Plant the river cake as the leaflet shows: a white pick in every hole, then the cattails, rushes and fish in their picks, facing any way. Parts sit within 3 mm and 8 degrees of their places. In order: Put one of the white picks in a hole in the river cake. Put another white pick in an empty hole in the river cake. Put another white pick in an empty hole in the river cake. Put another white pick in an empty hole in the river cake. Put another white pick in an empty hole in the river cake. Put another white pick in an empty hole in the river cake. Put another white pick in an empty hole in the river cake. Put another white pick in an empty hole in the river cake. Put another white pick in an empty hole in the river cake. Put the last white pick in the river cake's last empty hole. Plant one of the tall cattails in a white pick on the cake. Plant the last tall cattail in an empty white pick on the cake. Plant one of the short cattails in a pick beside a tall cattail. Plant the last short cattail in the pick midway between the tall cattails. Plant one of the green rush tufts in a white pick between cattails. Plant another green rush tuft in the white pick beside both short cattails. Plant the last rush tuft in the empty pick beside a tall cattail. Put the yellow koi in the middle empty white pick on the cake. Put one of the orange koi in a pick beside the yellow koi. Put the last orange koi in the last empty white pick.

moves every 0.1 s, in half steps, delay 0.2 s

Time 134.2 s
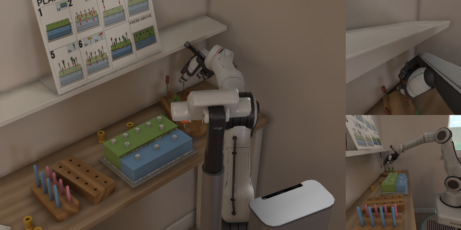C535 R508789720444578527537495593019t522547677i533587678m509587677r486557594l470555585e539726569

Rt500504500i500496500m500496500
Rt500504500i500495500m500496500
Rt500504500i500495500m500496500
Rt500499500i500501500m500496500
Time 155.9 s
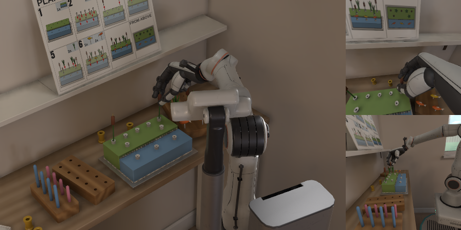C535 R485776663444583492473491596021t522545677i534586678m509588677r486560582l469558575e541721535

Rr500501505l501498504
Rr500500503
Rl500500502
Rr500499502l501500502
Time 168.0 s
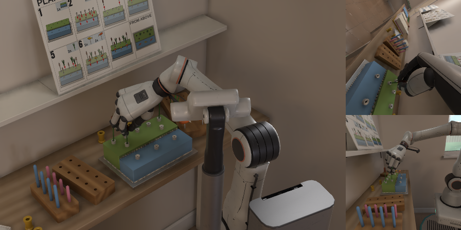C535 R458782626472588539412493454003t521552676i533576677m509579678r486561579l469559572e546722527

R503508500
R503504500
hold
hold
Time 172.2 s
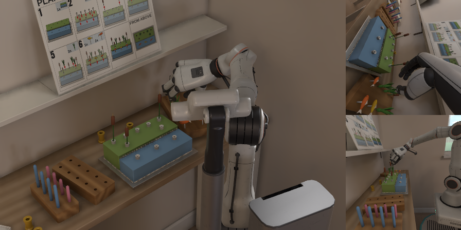C535 R502780675475578558404488475029t521541677i533591678m509592678r486557594l470556584e541721548

R473526558503514495500
R479520537502508496500
R484514524502506496500
R487514516
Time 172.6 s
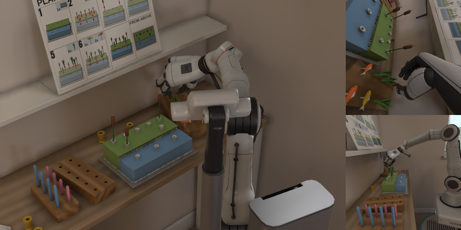C535 R497787692486578560401493486029t521541677i533591678m509592678r486557594l470556584e540723559

R494508508502504499500
R498502501
R499498498501500502500
hold
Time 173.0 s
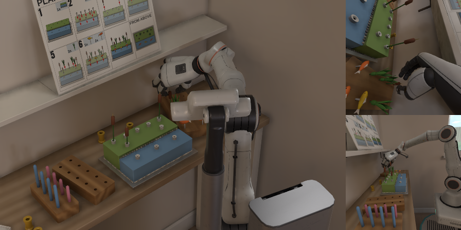C535 R495790696490579561401495490029t521541677i533591678m509592678r486557594l470556584e539724562

hold
hold
hold
hold
R502498496
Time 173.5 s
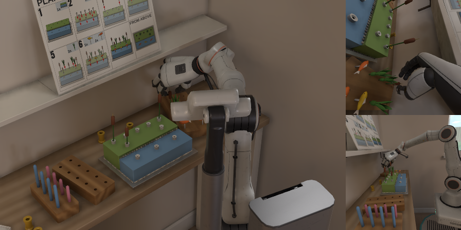C535 R495790696489578561401494490029t521541677i533591678m509592678r486557594l470556584e539724562

hold
hold
hold
R501512507
R500524516502500499500
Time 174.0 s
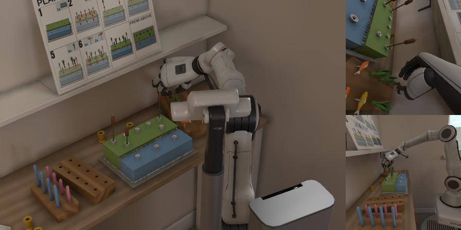C535 R495790696489578561401494490029t521541677i533591678m509592678r486557594l470556584e539724562

R499532520
R497526518
R498522513
R499512508
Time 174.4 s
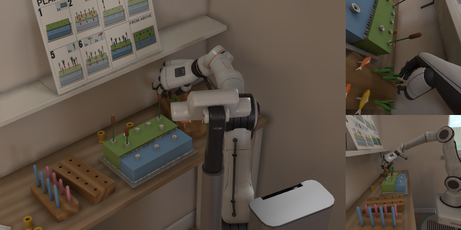C535 R494795699490578561401495490029t521542677i533591678m509592678r486557594l470556584e539725565

R500506503
hold
hold
hold
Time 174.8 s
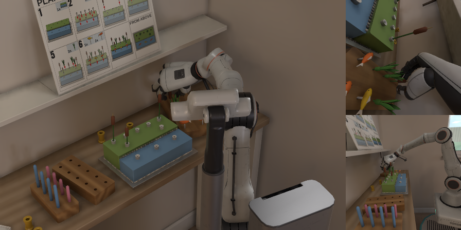C535 R494798701490578561401495490029t521541677i533591678m509592678r486557594l470556584e539726568

hold
Rt500503500i501497500m499498500
Rt500505500i501495500m499495500
Rt500505500i500495500
Rt500504500i500495500m500496500
Rt500504500i500495500m500496500
Rt500504500i500495500m500496500
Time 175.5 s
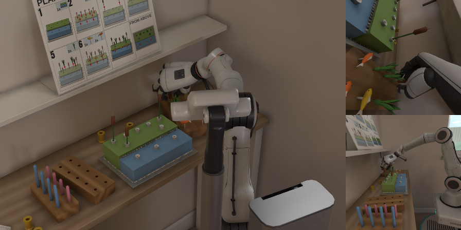C535 R494798701490578562401495490020t521546677i534587678m509588678r486557594l470556584e539726568

Rt500504500i500494500m500495500
Rt500504500i500494500m500496500
Rt500504500i500494500m500495500
Rt499500500i499499499m500495500
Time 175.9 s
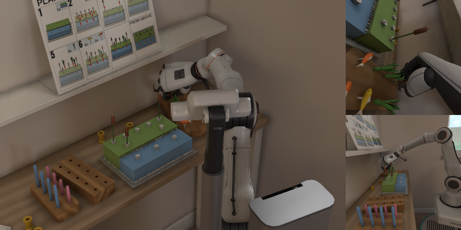C535 R494798701490578562401495490010t522550677i534580678m509583678r486557594l470556584e539726568

Rt500502499i499497499m501500500
Rt500507498i499496499m500500499r500500499
R502496499t501511497i499495499m500499498r500500496l500500497
R502486499t501509498l501500496
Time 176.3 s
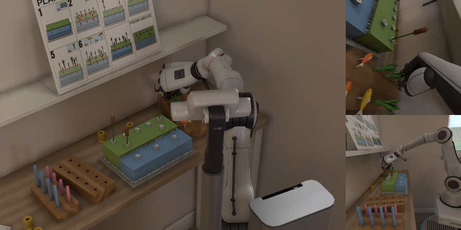C535 R494798701490578562401495490007t521550677i534577678m509579678r486557594l470556584e539726568

R502474499m500497499r500500496
R502472496501500502500r500500496l501501496
R503478495504500505500r500500496
R511480488512500511500r500501496l500501497
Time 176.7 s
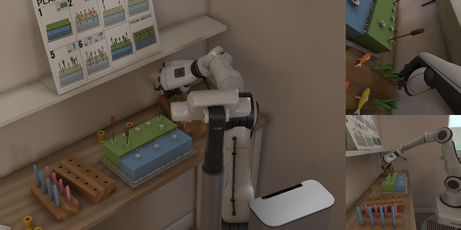C535 R494795701490578561401495490005t521552677i534577679m509580678r486557590l470556581e539725568

R518476481519500516500m500497498r500501496l500501497
R528468481515500511500t501509497i499495498m500496498r499501496l500501497
R532466483507500505500t501510497r499501496l500501497
R533464480t501511497i499494498l500501497
